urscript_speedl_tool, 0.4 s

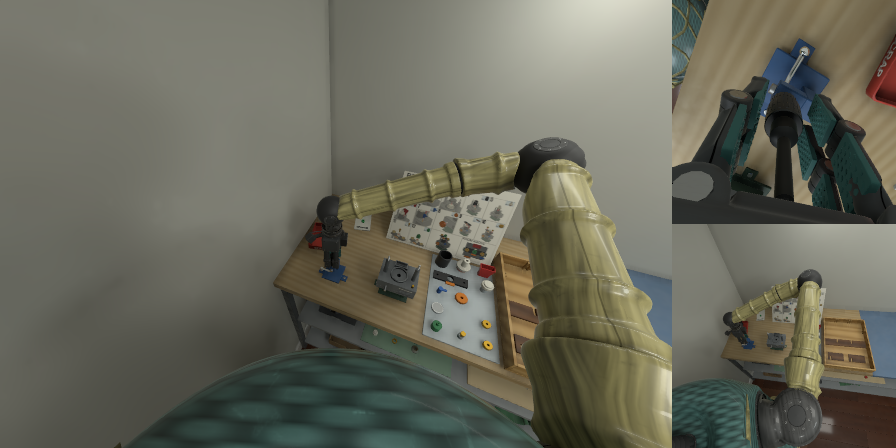R -11 663 470, 0 100 0, 15 0 99, 38. Base. Head 3 46. Camera 1654, 0 72 69, 100 0 0

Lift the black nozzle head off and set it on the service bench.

speedl(in_tool([0.001, -0.001, 0.001, 0.01, 0.00, 1.88]), a=5)
rq_move(168)
set_base([0.000, 0.000, 0.000])
set_head([0.00, 0.00])
